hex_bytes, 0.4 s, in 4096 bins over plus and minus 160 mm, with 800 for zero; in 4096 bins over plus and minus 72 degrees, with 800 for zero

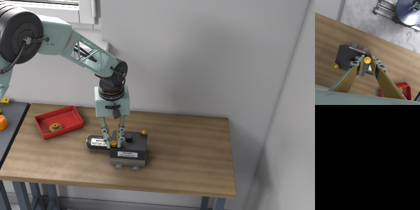R -115 1115 1074, 0 100 0, -99 0 -16, 26. Camera 1237, 3 65 76, 100 -5 0

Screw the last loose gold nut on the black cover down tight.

800800800800802AC5C43
